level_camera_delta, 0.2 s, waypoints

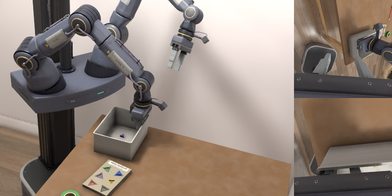R 40 1045 1437, 0 100 0, -35 0 -94, 24. L 164 841 1612, -29 86 -41, -50 -51 -71, 60. Camera 1077, 3 53 85, 100 -6 0

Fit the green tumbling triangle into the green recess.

R501500500 L500500500
